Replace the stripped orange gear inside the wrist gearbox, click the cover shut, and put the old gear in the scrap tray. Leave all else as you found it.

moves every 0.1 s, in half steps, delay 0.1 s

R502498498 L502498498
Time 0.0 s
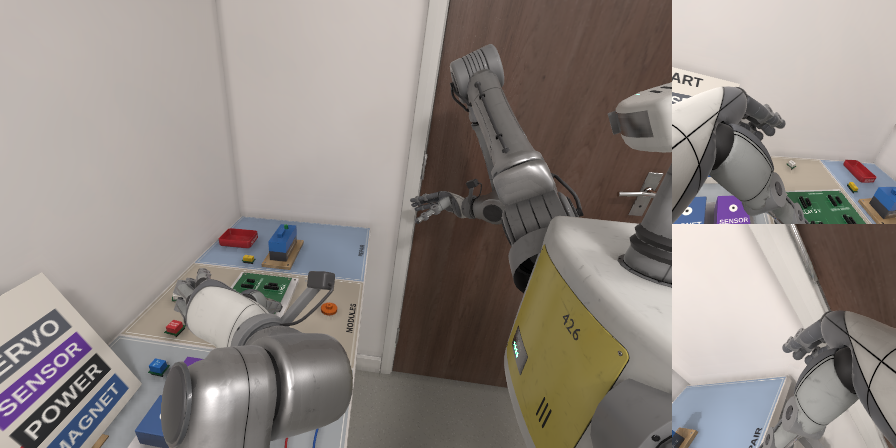C526 R568593472411544514514497599104t509490633i525612635m507613635r489613631e585497451 L467575344493549587596528492104t509510633i525388635m507387635r489387631e495613231

R499496496500498500500
R493488491500494500500
R483476482500486502500
R471462467498474502500e463472465
R461448453496464501500e446464447
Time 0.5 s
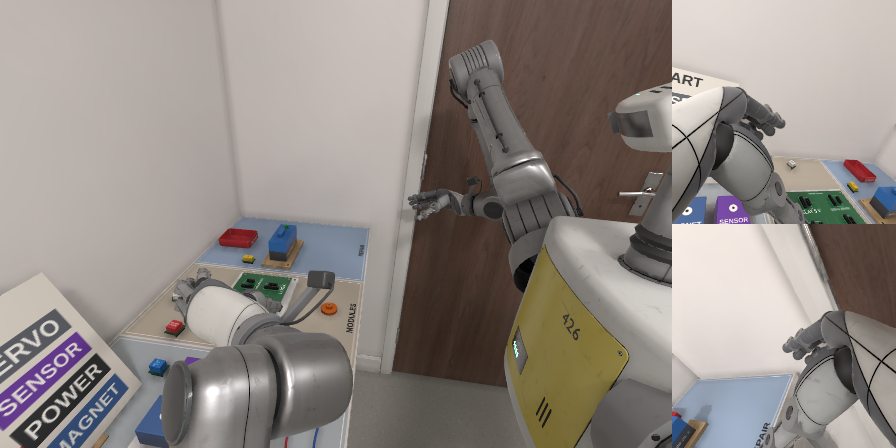C526 R565590470410543507507497600104t509490633i525612635m507613635r489613631e583495449 L467575344493550587596528492104t509510633i525388635m507387635r489387631e495613231

R457442437496456497500e434458432
R459438423493450493500e431456418
R468438411488446487500e425458403
R481440402485444480500e423462389
R494444398484444472500
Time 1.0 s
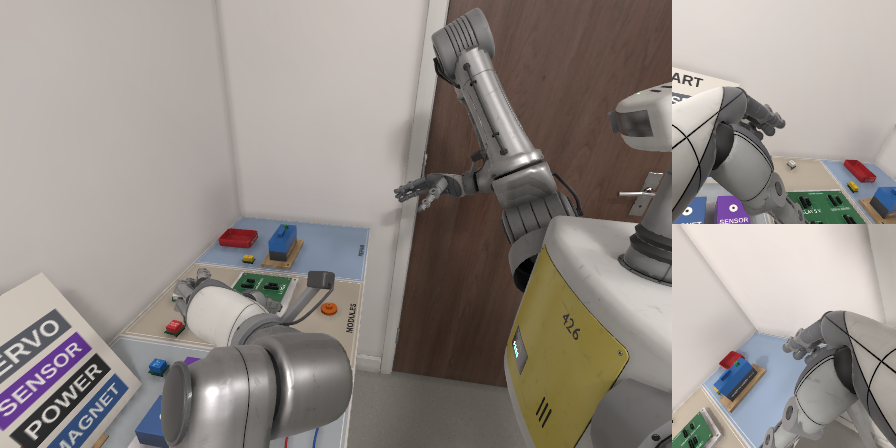C526 R555575450419548467466506594104t509490633i525612635m507613635r489613631e567485430 L467575344493549587596528492104t509510633i525388635m507387635r489387631e495613231

R507448400483446464500
R520452405482452458500
R529456413484460456500e441498377
R535458427488468455500e454504385
R536462441492474459500e462510398
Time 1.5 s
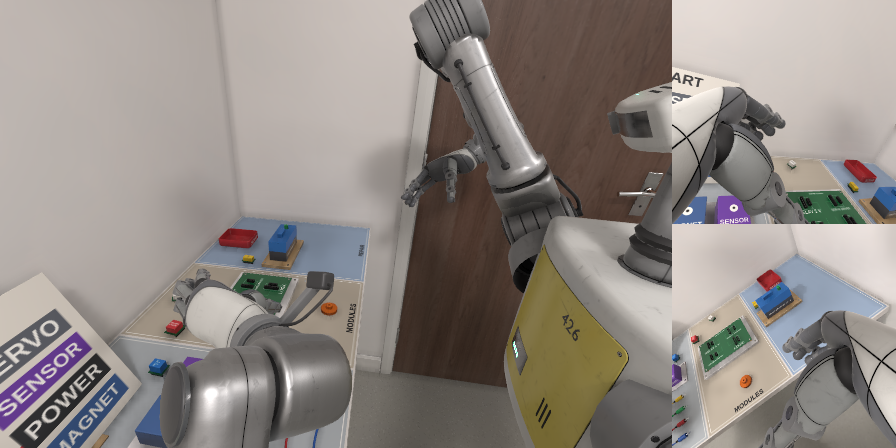C526 R560564424459562433439536571104t509490633i525612635m507613635r489613631e548480398 L467575344493549587596528492104t509510633i525388635m507387635r489387631e495613231

R532468453495480462500e469514415
R526474464496486470500e477514436
R519482477497492480500e485510460
R511492490497496490500e491508481
R506498499e496504497
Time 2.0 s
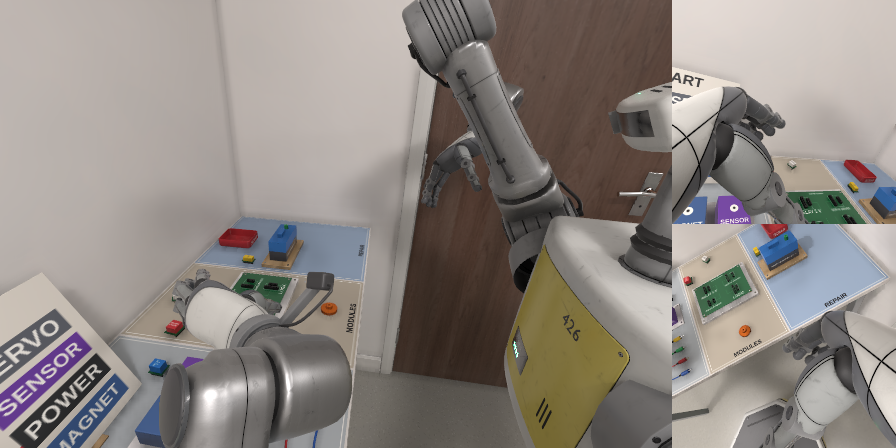C526 R568557414485568428443554562104t509490633i525612635m507613635r489613631e542482378 L467575344493549587596528492104t509510633i525388635m507387635r489387631e495613231

Re496504501
hold
R502498500
R502494500 L502494500
R502482500e496486499 L502482500e502486500
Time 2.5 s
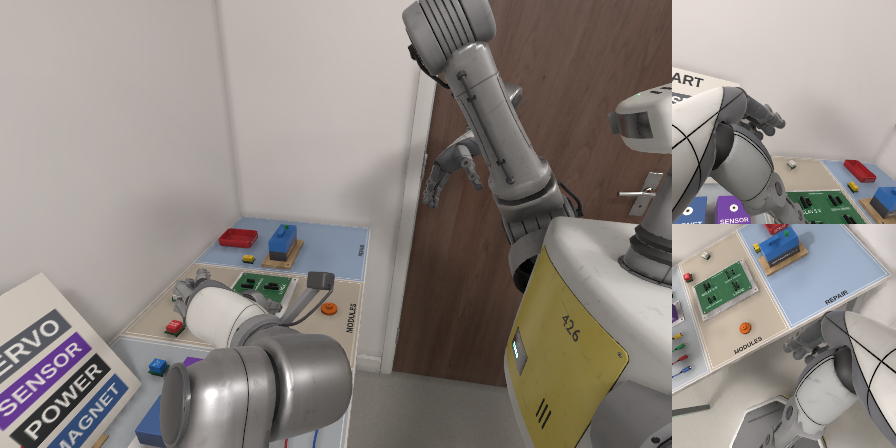C526 R568557414486567427443555561104t509490633i525612635m507613635r489613631e542482377 L467575344493549587596528492104t509510633i525388635m507387635r489387631e495613231

R502468500e496468499 L502466500e502468500
R504454499e496458497 L504452499e500454500
R504448499e497460494 L504446499e496452503
R502448500e497460494 L502448500e496454503
R502454500e496460497 L502454500e500456500
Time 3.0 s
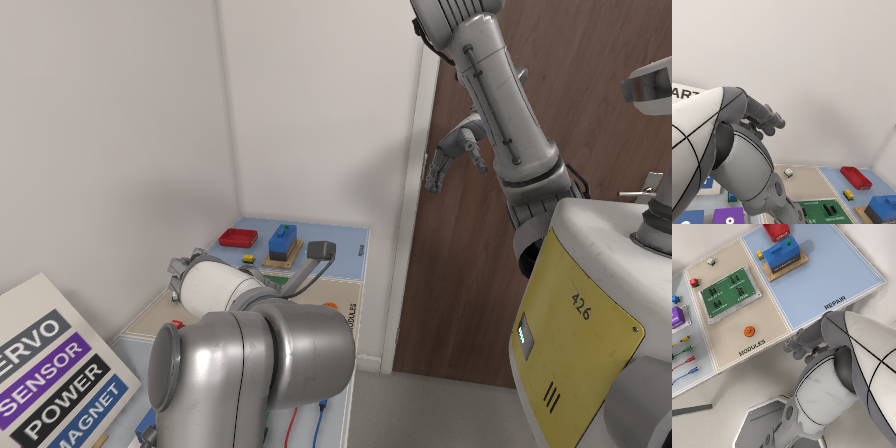C526 R568547414486567427443555561104t509490633i525612635m507613635r489613631e542474377 L467564344493549587596528492104t509510633i525388635m507387635r489387631e495604231

R502458500e496460501 L502458502e500458500
R502458500e496460501 L502456502e500458500
R502462502e494460503 L502462500e504464499
R504476499e495468507 L502476500e508476497
R504492499
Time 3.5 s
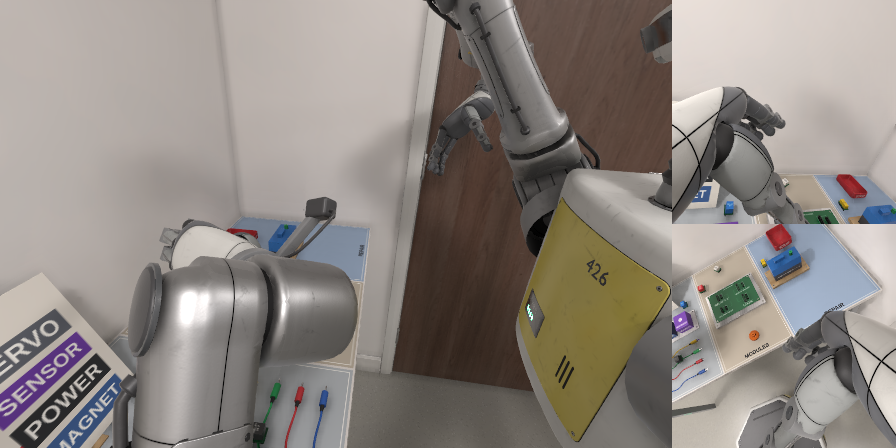C526 R568536414486567427443555561104t509490633i525612635m507613635r489613631e542463377 L467554344493549587596528492104t509510633i525388635m507387635r489387631e495593231

hold
hold
hold
hold
B500500498
B501500490
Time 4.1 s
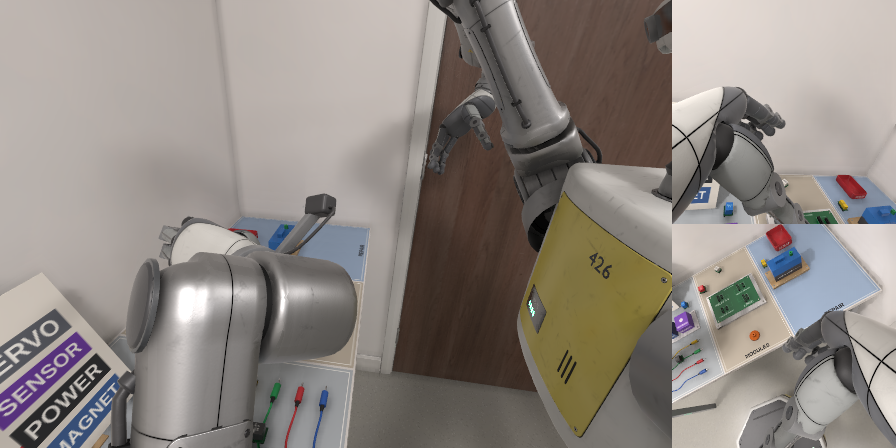C526 R568536413486567427443555561104t509490633i525612635m507613635r489613631e542461377 L467554344493549587596528492104t509510633i525388635m507387635r489387631e495592231

B503499479
L502498502 B504499467
B505499457
B507498447
B508498439
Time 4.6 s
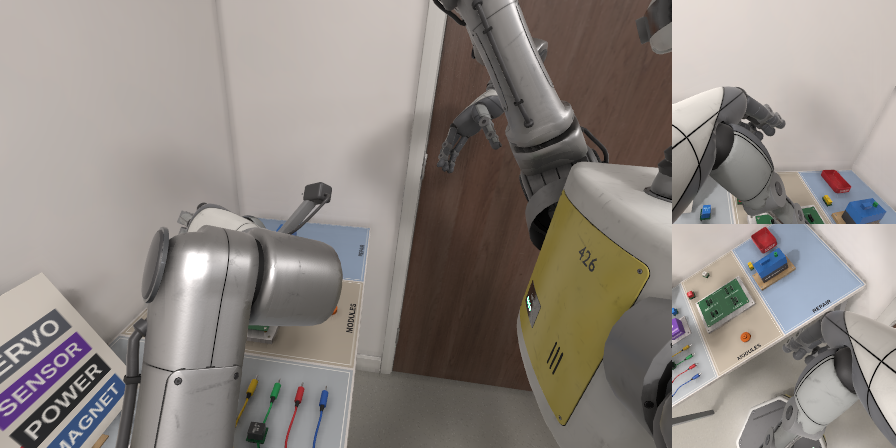C526 R575536417480567428449555566104t509490633i525612635m507613635r489613631e546461384 L468554357501549587595528483104t509510633i525388635m507387635r489387631e486592242

R502500502 B509498432
B509497426
B510497422
B510497419
B510497417
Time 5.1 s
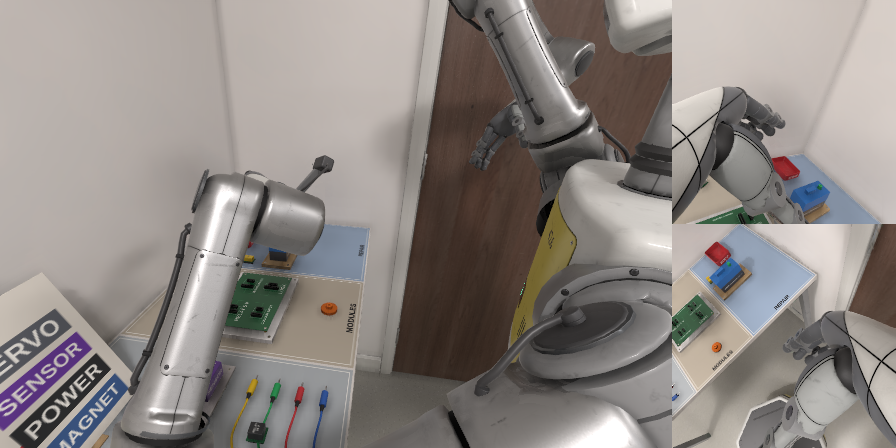C526 R596536425462567436467555577104t509490633i525612635m507613635r489613631e560461399 L478554393522549584587528460104t509510633i525388635m507387635r489387631e467592277

B510497419
B510497421
B509497426
B508497431
B508498438
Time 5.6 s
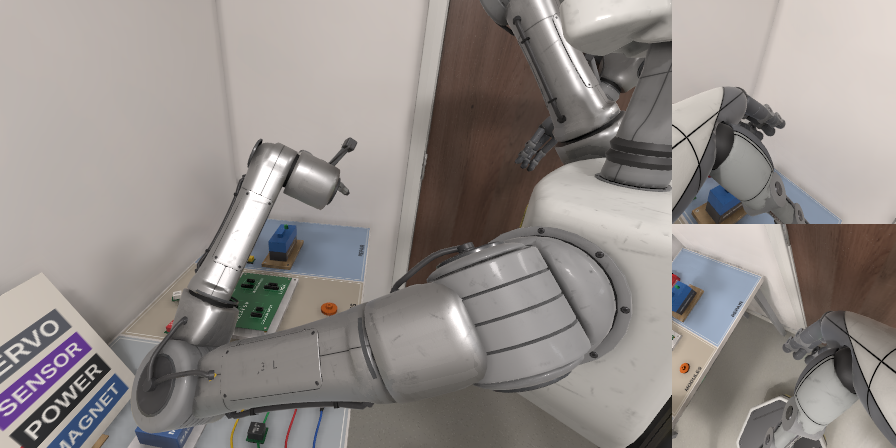C526 R623536426445567449490555583104t509490633i525612635m507613635r489613631e581461412 L501554430545549574572528437104t509510633i525388635m507387635r489387631e457592322

B507498447
B506499456
B504499467
B503499478
B501500490
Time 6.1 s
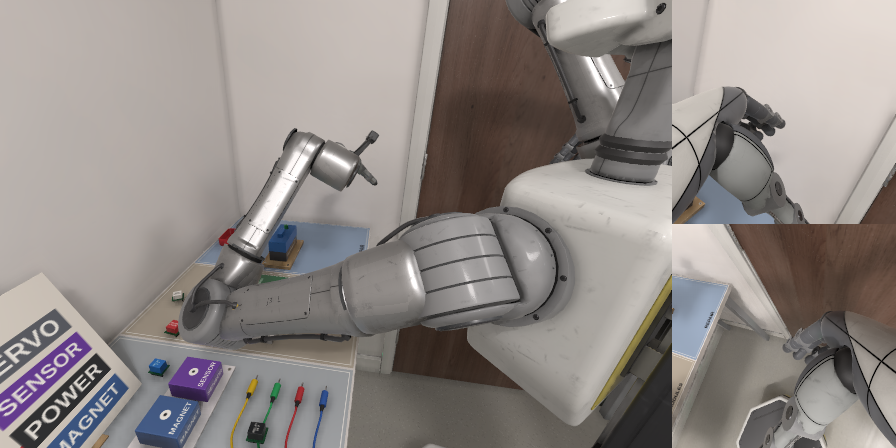C526 R639536423437567460505555583104t509490633i525612635m507613635r489613631e595461417 L520554449558550565560528425104t509510633i525388635m507387635r489387631e457592351

hold
hold
hold
hold
hold
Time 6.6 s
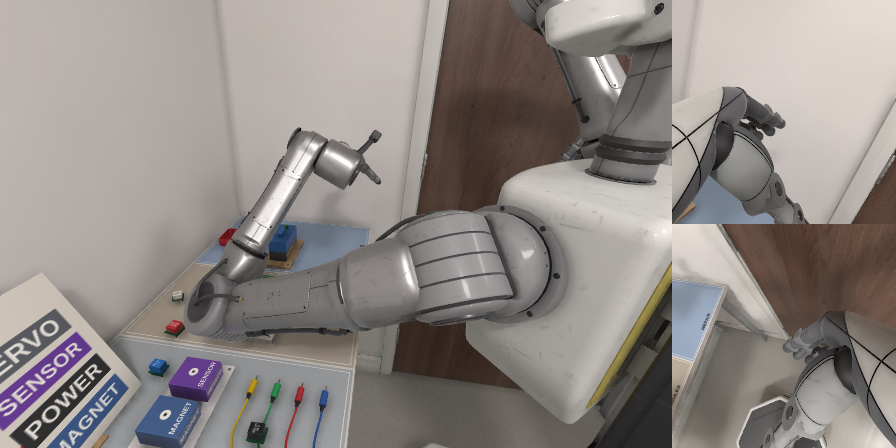C526 R641536422436567461507555583104t509490633i525612635m507613635r489613631e596461417 L521553450559549564558528424104t509510633i525388635m507387635r489387631e457592353

hold
hold
L480510505492488503500t500499500i500501500m500501500r500501500
L459522511485478506500t501496501i500504501m500505500r500505500
L448528515479472509500t501493500i500507500m500508500r500508500
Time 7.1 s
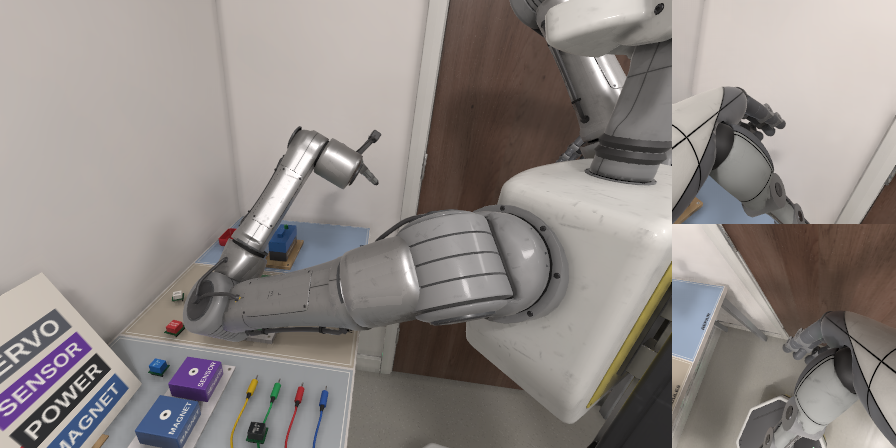C526 R641536422437567461507555583104t509490633i525612635m507613635r489613631e596461417 L518555451555552565562526426104t509509633i525389635m507388635r489388631e457591353

L446528515479470511500t501491500i500509500m500510500r500510500
L446528517479468511500t502490500i500510500m500510500r500510500
L446530517479468509500t500494501i500503501m500503500r500505500
L446532517477470509500t501476500i499513501m500508500r500504500
L446532517477470511500t500498500i500502500m500502500e504480528
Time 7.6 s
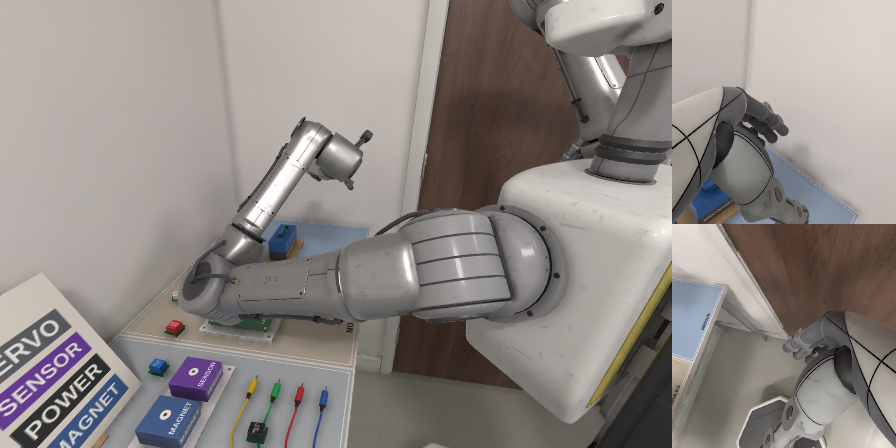C526 R641536422437567461507555583104t509490633i525612635m507613635r489613631e596461417 L503564456533568566579519441079t511496634i525400636m506400635r489401631e454585357

L446536517477470511500m500502500e501476524
L446540519479470511500t499509499i501497499r500501500e488454518
L442548522479470511500t499504499i500499499e480432513
L438554520479470509500t500501500e480422513
L436556521479470509500e486422518
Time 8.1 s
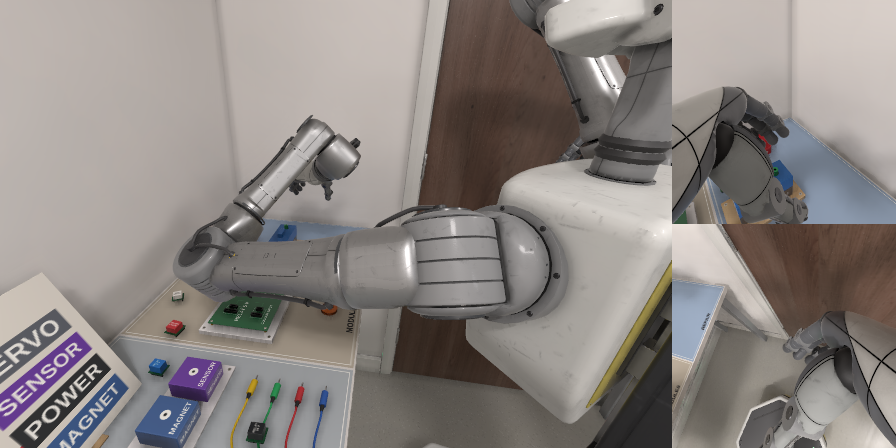C526 R641536422436567461507555583104t509490633i525612635m507613635r489613631e596461417 L487577461510582557590517460075t511495634i525404635m506403635r489403631e452575361

L438560520479470509500e495428527
L438560522479470509500e505434536
L440560520481472509500e509438537
L448552517485480508500e508448529
L459540511491488505500e506476517
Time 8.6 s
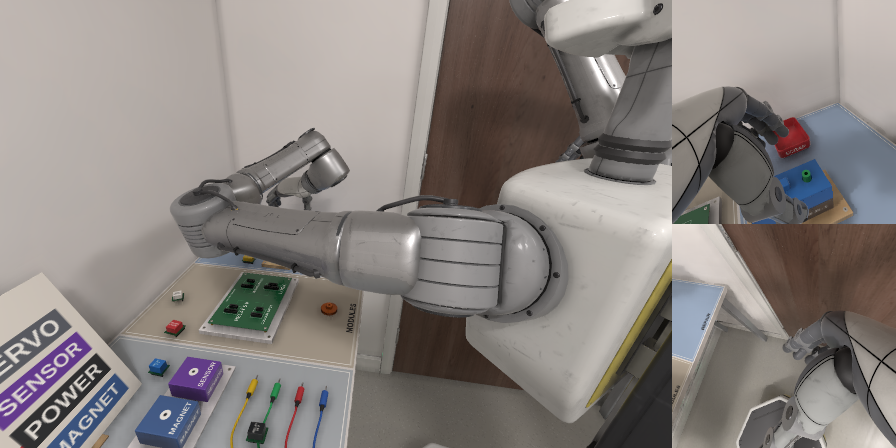C526 R641536422437567461507555583104t509490633i525612635m507613635r489613631e596461417 L469594467491591541597518482075t511495634i525403635m506403635r489403631e451556368

L478520505e505496509
L494506499e503502504
hold
hold
hold
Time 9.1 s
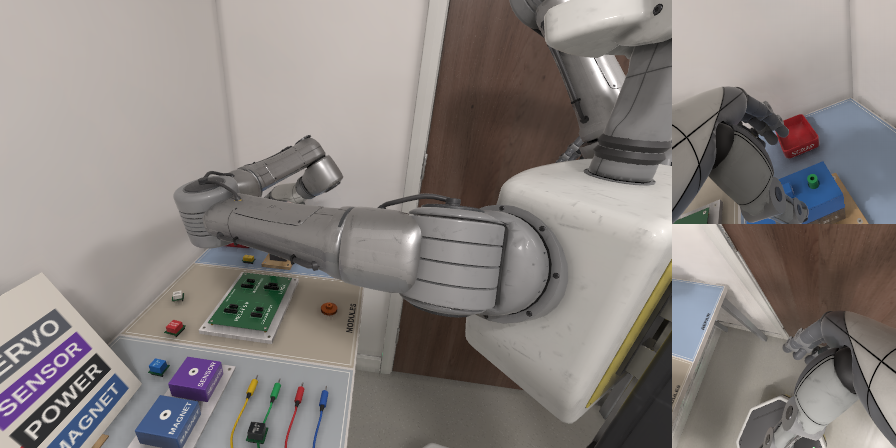C526 R641536422436567461507555583104t509490633i525612635m507613635r489613631e597461417 L465598468488592538597519485075t511495634i525403635m506403635r489403631e452553370

hold
L504498499
L504496497
hold
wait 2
L495522491t500499500i500502500m500501500r500501500
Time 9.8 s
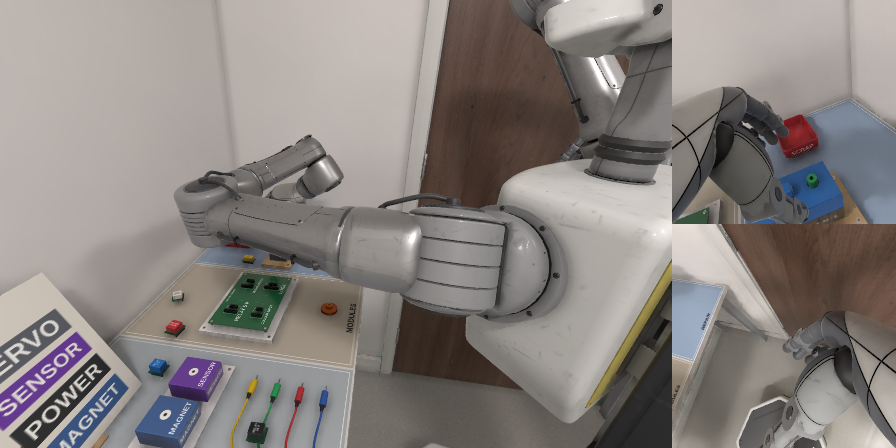C526 R641536422437567461507555583104t509490633i525612635m507613635r489613631e596461417 L465597468488592538597519484075t511495634i525403635m506403635r489403631e452553370

L490548483500498500500t500492500i500506501m500503500
L490562485t500498500i500502500m500501500
L495562491t500501500i500502500m500501500r500502500
L499554496t500499500i500503500m500504500r500505500
L502542498t501495500i500507500m500508500r500508500
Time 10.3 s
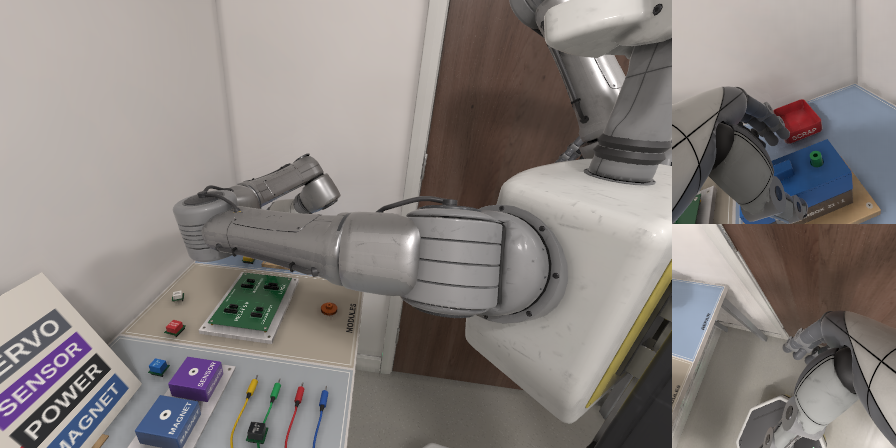C526 R641536422437567461507555583104t509490633i525612635m507613635r489613631e596461417 L463611466488592538597519485070t512492634i525407635m506405635r489405631e451558367

L502520498t501491500i500510500m500510500r500510500
L502506498t502490500i500511500m500510500r500511500
Lt502490500i500511500m500511500r500511500
Lt500502500i500499500m500505500r500505500
Lt500495499i500503499m500501499r500501500
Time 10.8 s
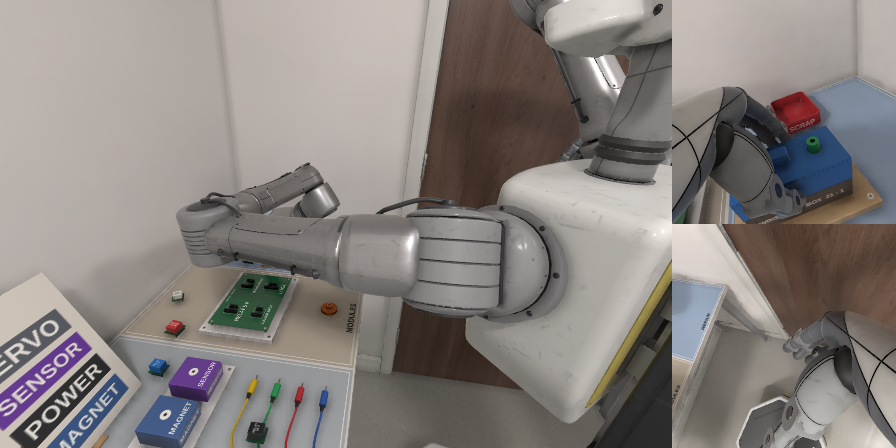C526 R641536422437567461507555583104t509490633i525612635m507613635r489613631e596461417 L463615466487592538597519485051t513485634i525417636m506418636r489419632e452561367

Lt501482497i499509498m500502498r500502499
Lt502471494i499516497m500506498r500503499
Lt502471494i499516497m500508498r500504499
Lt502470494i499519497m500510498
Lt502471494
Lt502471494
Lt502470493
L502496498t502470493
L502484498t502470493
L502470500t502470494i498518496
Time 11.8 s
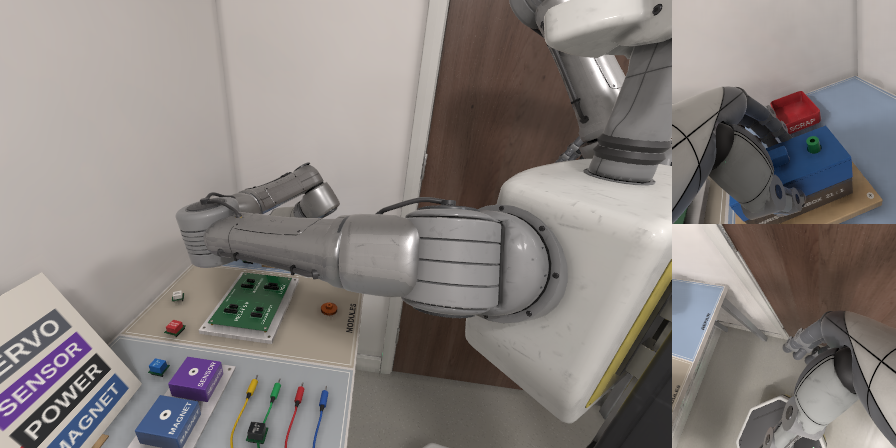C526 R641536422437567461507555583104t509490633i525612635m507613635r489613631e596461417 L463615466488592538597519485049t513483634i525418636m507418635r489418631e452561367

L504454497t502470494
L504446497t502470493
L513440504t502470493
L528444512t502470493
L556464527t502470493e527468551
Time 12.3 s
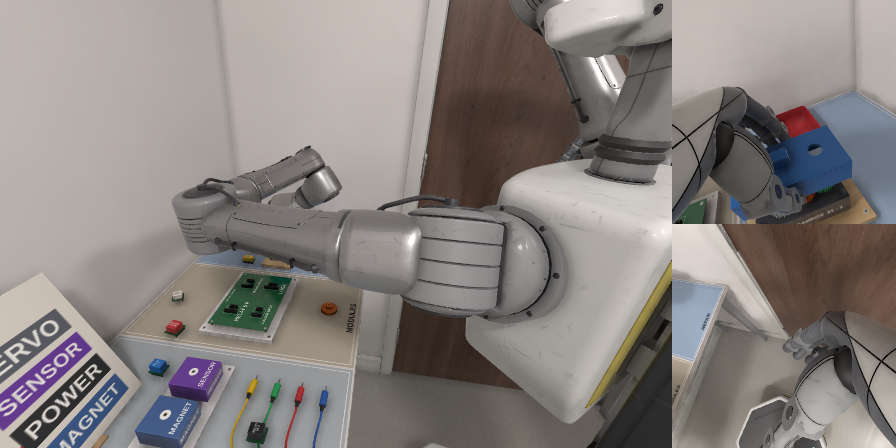C526 R641536422437567461507555583104t509490633i525612635m507613635r489613631e597461417 L465603466488592538597519485048t513483634i524419635m507419635r489419631e451555368

L582486540t502470493e542458571
L595502546t502470494e558456585
L597512546t502470494e563470582
L594522542t502470493e571480579
L588532539t502470493e572498571
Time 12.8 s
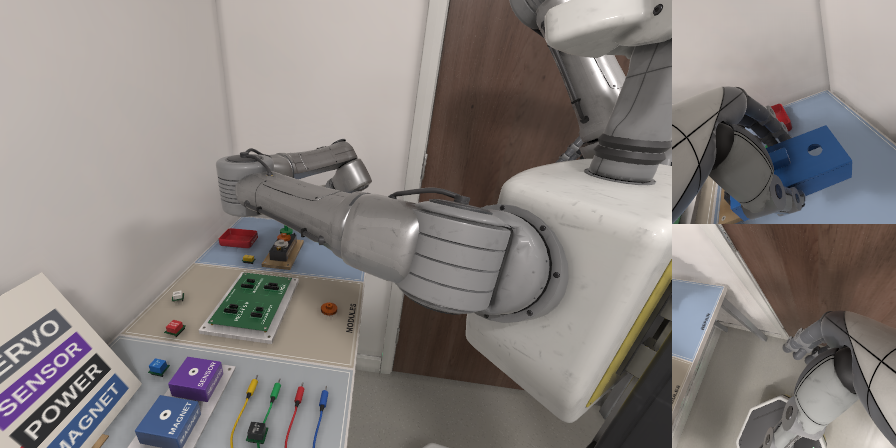C526 R641536423436567461507555583104t509490633i525612635m507613635r489613631e596461417 L487602477487592538597519485048t513483634i524419635m507419635r489419631e463546385

L566556529t502470493e557526551
L543580517t502470493e545532536
L517584506t502470493e529532520
L504574499t502470493e517534510
L499554496t502470493
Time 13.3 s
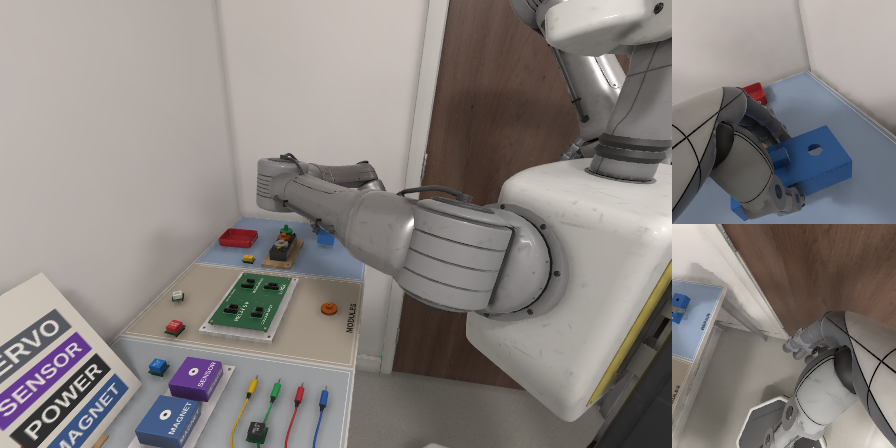C526 R641536423436567461507555583104t509490633i525612635m507613635r489613631e597461417 L499619483487592538597519485048t513483634i524419635m507419635r489419631e476550398

L501534496t502470493
L500516498t502470494
L500504498t502470494
Lt502471494
Lt502471494
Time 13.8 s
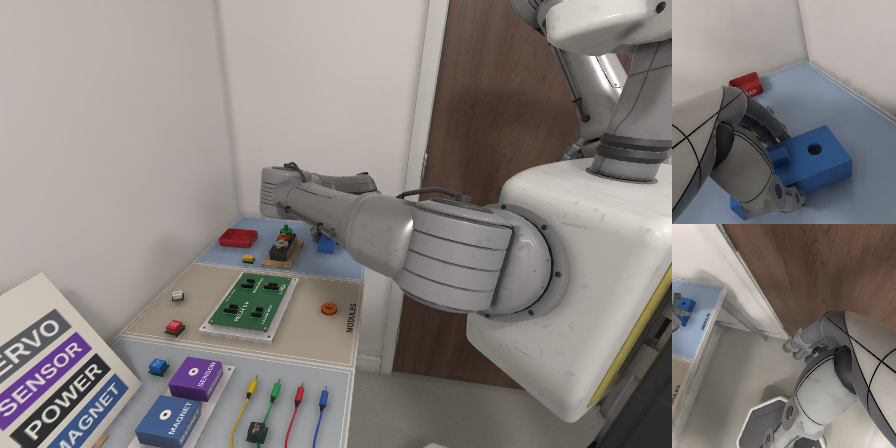C526 R641536422436567461507555583104t509490633i525612635m507613635r489613631e597461417 L499626483488592538597519485048t513483634i524419635m507419635r489418631e478554398

Lt501478496i499513498m499507499r500503500
Lt500492499i500504499m500502499r500501500
Lt500501500i500499500m501500500r500499500
Lm501500500
Lt500501500m500499500r500499500
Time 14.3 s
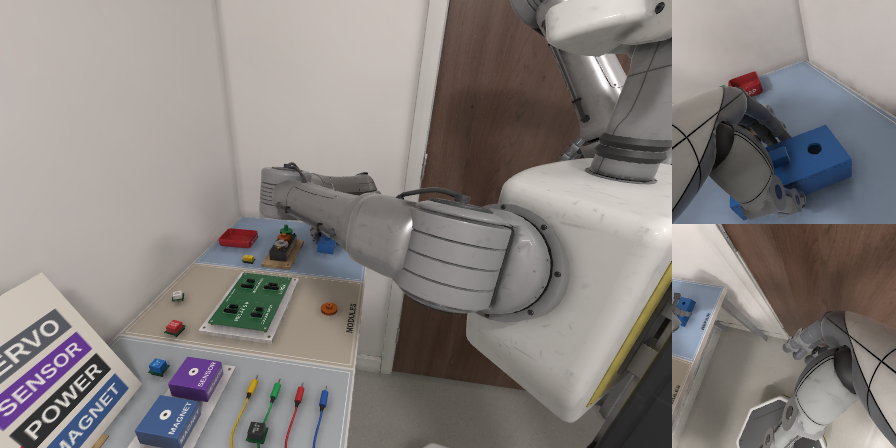C526 R641536422436567461507555583104t509490633i525612635m507613635r489613631e597461417 L499626483488592538597519485052t513485634i525417636m507417635r489417631e478555398

Li500499500r500499500
Lt500502500i500497500m500497500r500497500
Lt499505500i500493500m500494500r500494500
Lt499506500i500493500m500493500r500492500
Lt499503500
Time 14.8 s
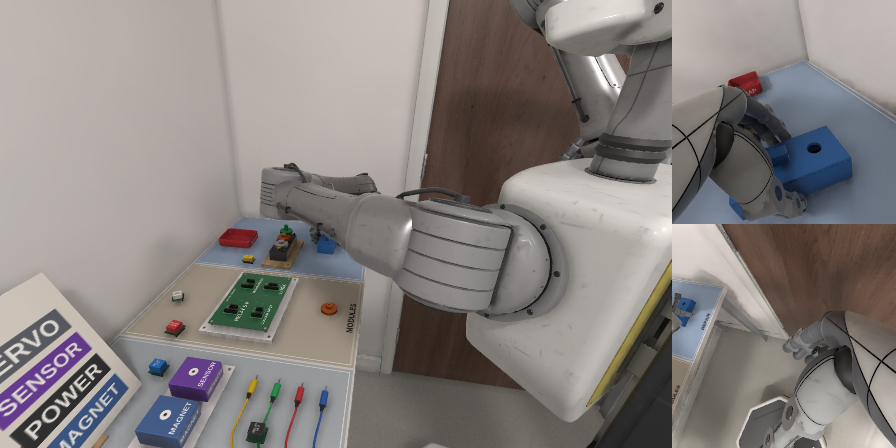C526 R641536422436567461507555583104t509490633i525612635m507613635r489613631e597461417 L499626483488592538597519485061t512489634i525411636m507412635r489412631e478555398

hold
Lt500499500
L500494498t500501500i500498500m499498500r500498500
L500468498t499504500i500495500m499494500r500495500
L500442498t499508500i500492500m500491500r500491500
L500434498t498510500i500490500m500490500r500490500
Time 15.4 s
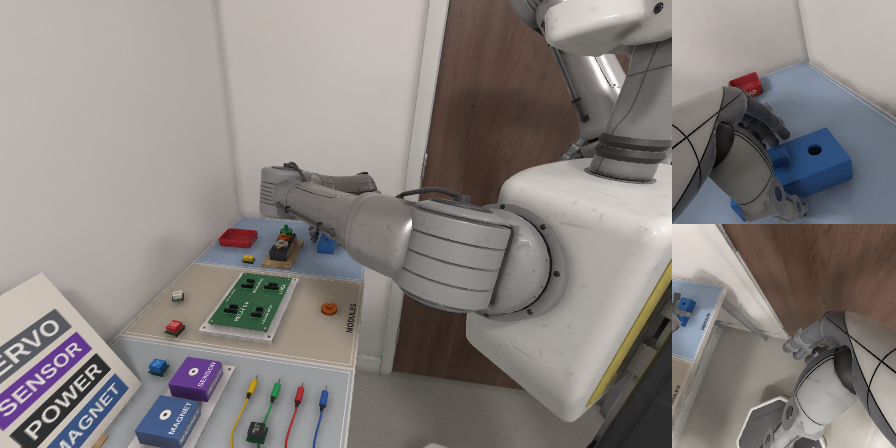C526 R641536423436567461507555583104t509490633i525612635m507613635r489613631e597461417 L499624483488592538597519485069t512492634i525406636m506407635r489406631e477553398

L500444498
L500466498
L500486498
hold
hold
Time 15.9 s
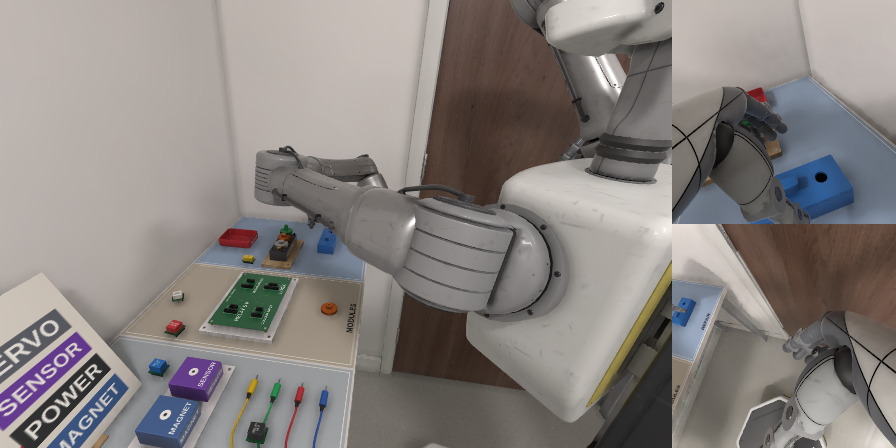C526 R641536422436567461507555583104t509490633i525612635m507613635r489613631e597461417 L499613483488592538597519485089t510502634i525396636m506397635r489396631e476546398

hold
hold
L499498496
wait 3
Lm500501500
Lt500502500i498497500m499515497r500508500
Lt499505500i494494500m499543480r499536491
Lt499507499i493493499m500549460r500556466
Lt499505499i494495499m501534454r501546448
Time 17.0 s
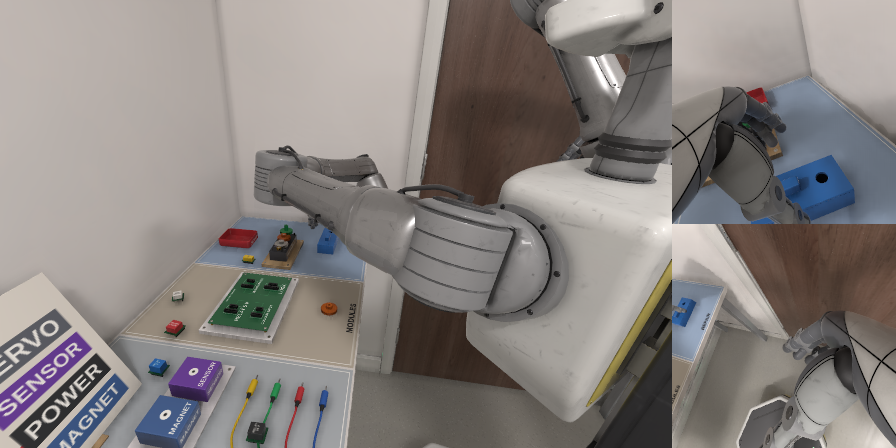C526 R641536422436567461507555583104t509490633i525612635m507613635r489613631e597461417 L499613483488592538597519485083t510505634i522392636m505418630r488411630e476546398

Lm501514471r502521454
hold
Lm500501493r500500491
hold
L485490492500504498500t501494501i500504501
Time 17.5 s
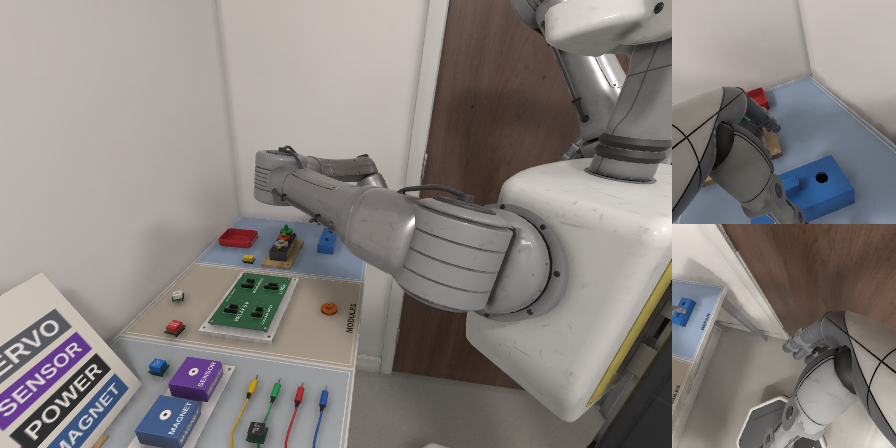C526 R641536422436567461507555583104t509490633i525612635m507613635r489613631e597461417 L499613483488592538597519485072t509510633i516389635m506453584r489456573e476546398

L458472485501510494500t502491501i500507501
L426456478501516490500t502489500i500509500
L407448472500518486500t502490500i500505499
L397456469500520484500t502490500i500504498
L391472470500522484500t502490500i500505499
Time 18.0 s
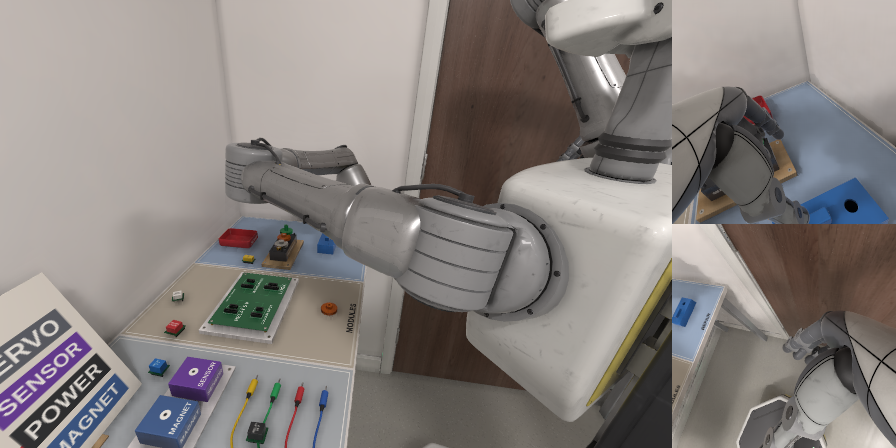C526 R641536422436567461507555583104t509490633i525612635m507613635r489613631e597461417 L486606479497592539596513476054t511497634i517401636m506453580r489456572e463540386

L402490473502520486500t502490500i500507500
L422506478502518488500t502491500i500509500
L452512484501514490500t501497500i500510500
L479508493t500498500i499505500
Lt500499500i500504500
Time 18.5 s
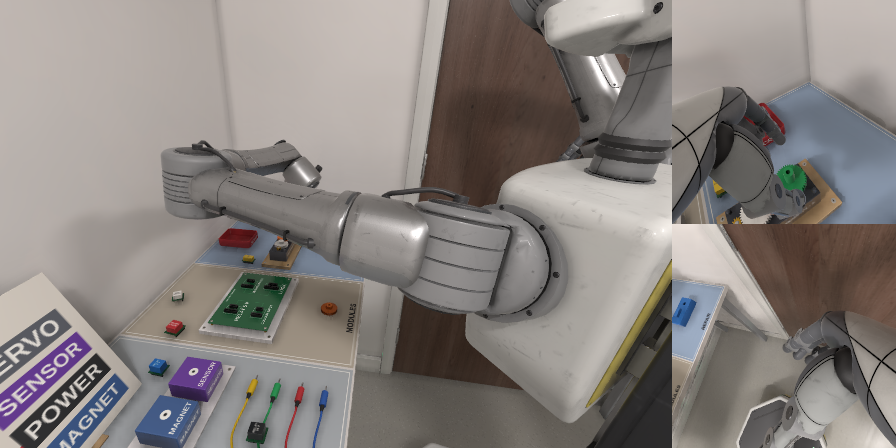C526 R640536422436567461507555583104t509490633i525612635m507613635r489613631e597461417 L465604474514591538592502460035t513484634i517412635m506453580r489456572e449539365

Li500502500
L502498498t500498500
Lt500495499i501508499r500500499
L502518498t500500501i500501500
L504540499t500501500
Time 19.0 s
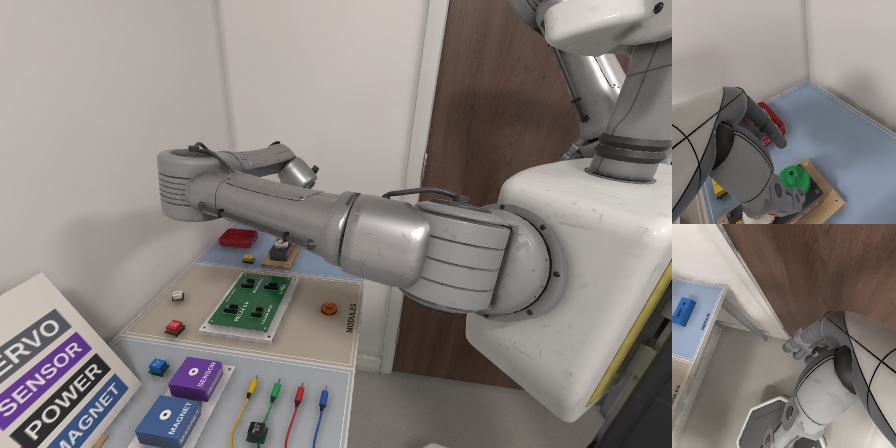C526 R641536422437567461507555583104t509490633i525612635m507613635r489613631e597461417 L464604473515591538592502460030t513481634i517418635m506453580r489456572e448539364

L504548499
L502538500
L502522498
L502506498
hold
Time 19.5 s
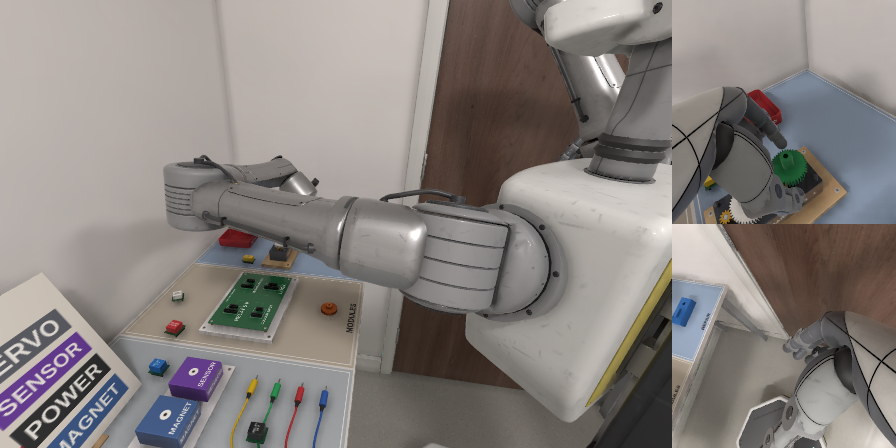C526 R641536422437567461507555583104t509490633i525612635m507613635r489613631e597461417 L464614474515591538592501460031t513482634i516417635m506453580r489456571e449545366

Lt500499500i500501500
Lt501496500i500505500
hold
Lt501496500i500505500
Lt501497500i500505500
Lt500497500i499505500
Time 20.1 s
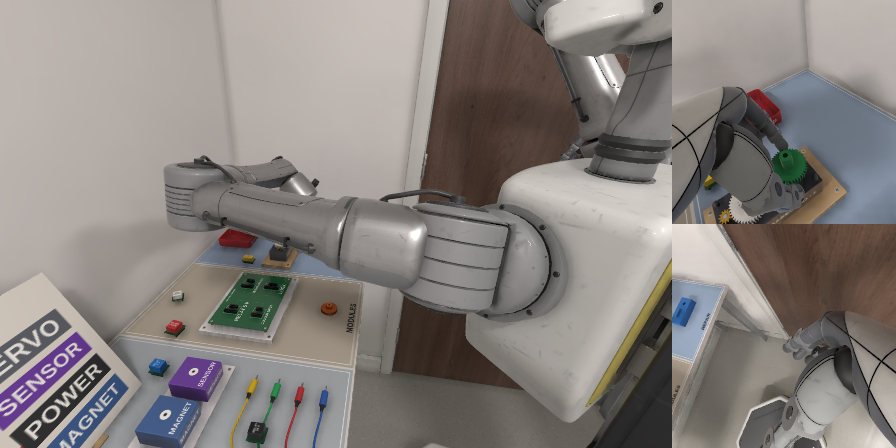C526 R641536422437567461507555583104t509490633i525612635m507613635r489613631e597461417 L464614474515591538592502460025t514479634i517421636m506453580r489456571e449545366

Lt500497501i499502500
Lt501497501i500500499
Lt500501500i500503499
Lt500496499i501508499
Lt500491498i501513498m500500497r500500497
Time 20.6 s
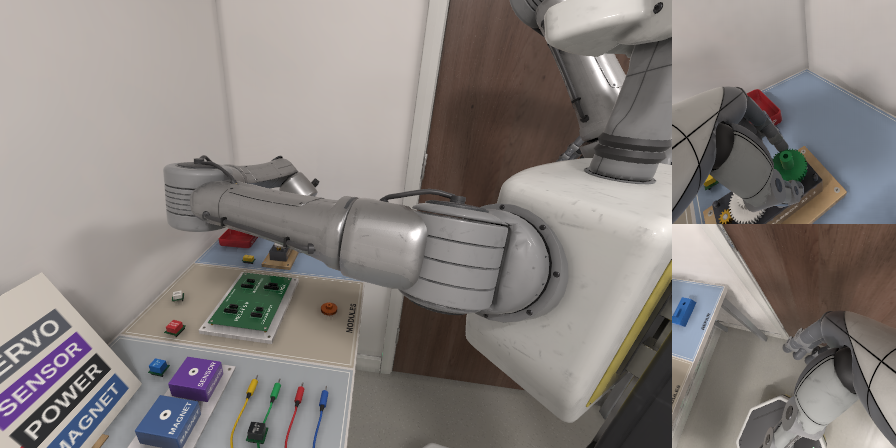C526 R641536422437567461507555583104t509490633i525612635m507613635r489613631e597461417 L464614474515591538592502460022t514476635i516423635m506453580r489456571e449545366

Lt501487497i502515497
Lt501488497m500500497r500500497
Lt501487498m500500497r500500497
L502498498t501488498i501514497m500500497r500500497
Lt501488498m500500497r500499497
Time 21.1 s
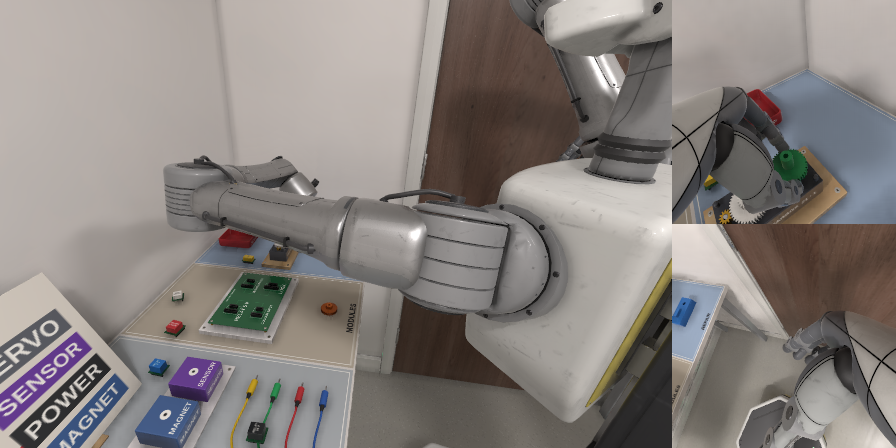C526 R641536422437567461507555583104t509490633i525612635m507613635r489613631e597461417 L464614474515591538592502460019t514475634i517425636m506453576r489456567e449545366

Lt501488497m500500497r500499497
Lt501488497m500500497r500499497
Lt501488497m500500497r500499497
L502494498t501488497m501500497
L502482498t501488498m500499497r500499498
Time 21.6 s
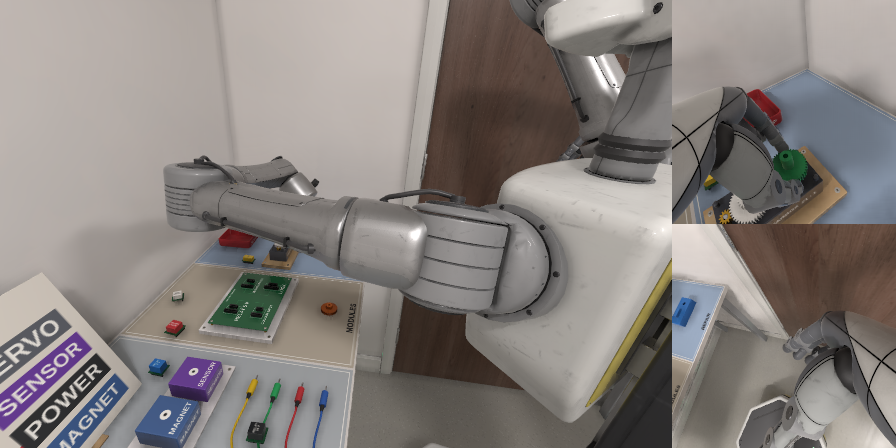C526 R641536422437567461507555583104t509490633i525612635m507613635r489613631e597461417 L464614474515591538592502460019t514475634i516425636m507453571r489455562e449545366

L506468497t501488498m500499498r500499499
L511456492t501488498m500499499
L528458482t501487497
L560474464t501487497
L586494448t501487497
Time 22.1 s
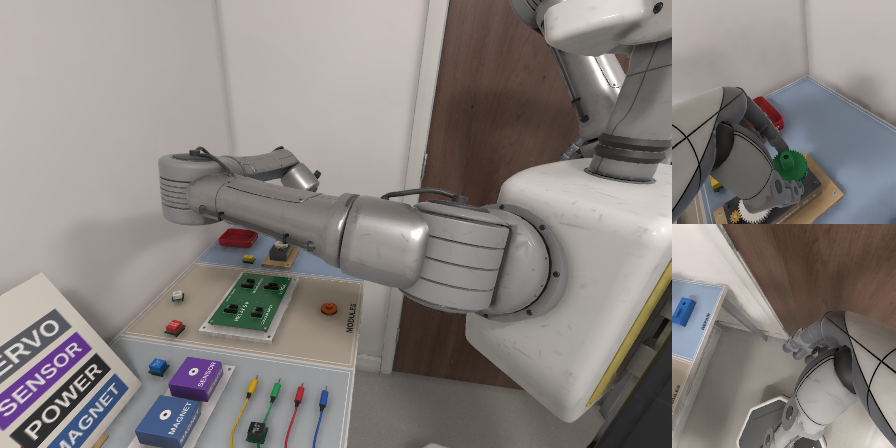C526 R641536422437567461507555583104t509490633i525612635m507613635r489613631e597461417 L467607472515591538592502460020t514475634i516426636m507452568r489454560e448540364

L597510441t501487497
L595528443t501487497
L586548448t501487497
L569568459t501487498
L539580475t501487498
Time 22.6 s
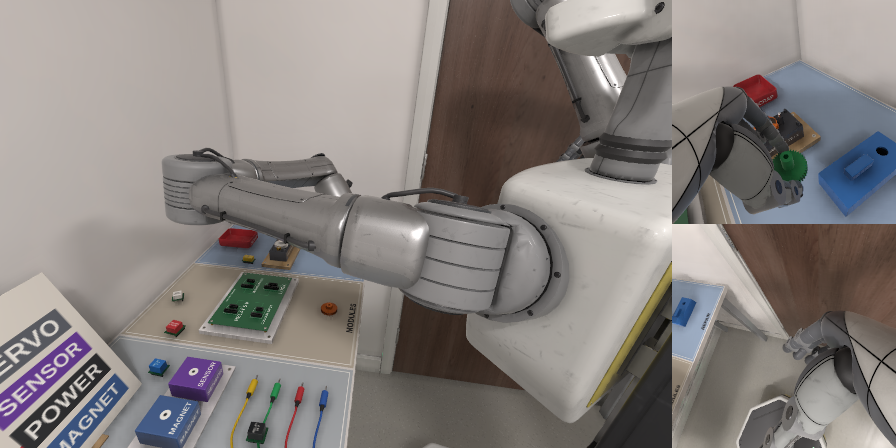C526 R641536422437567461507555583104t509490633i525612635m507613635r489613631e597461417 L489611458515591539592502460020t514475634i516426636m507451568r489454560e449543366

L517580490t501487497
L505560495t501487497
L502536498t501487497
Lt500487497
L502502498t500487497
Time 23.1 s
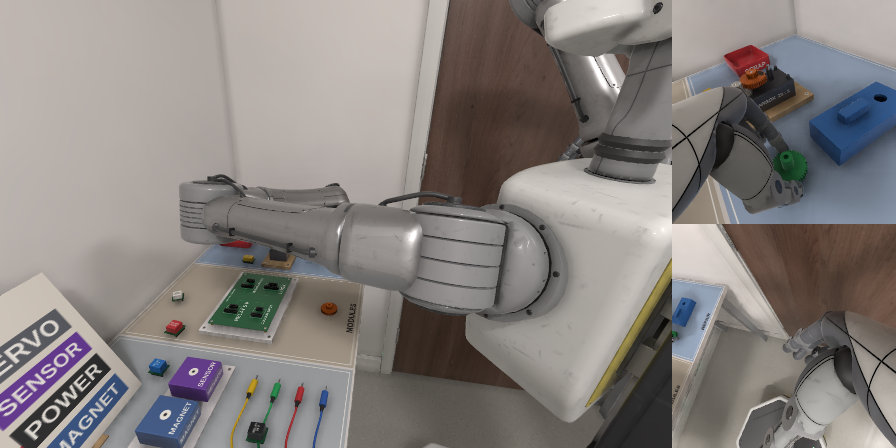C526 R641536422437567461507555583104t509490633i525612635m507613635r489613631e596461417 L494628455515591538592501460020t514475634i516426636m507451568r489454560e452553369

Lt500487497
Lt500487497
Lt500492499i501508498
Lt500499500i500501500
Lt500501500i500499500
hold
